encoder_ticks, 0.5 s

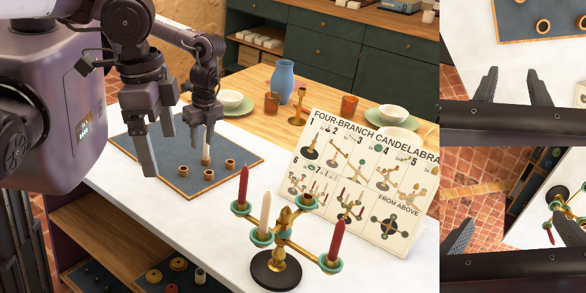R joints 169 39 -111 138 -66 52 -170, 298 -115 495, 20 0 -98, 0 100 0, 110. L joints 101 101 -112 127 -82 -8 67, 290 402 200, 0 -1 -100, 75 66 -1, 40. Torso joints 840. Base. Camera 446 -691 866, -8 85 -52, 99 13 6
3973,2496,786,3619,1301,2639,119,110,3196,3197,773,3494,1115,1955,2810,40,840,0,0,2048

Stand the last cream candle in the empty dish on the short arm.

3964,2499,797,3617,1289,2638,115,110,2940,3249,1021,3281,1160,2041,2547,40,839,0,0,2048
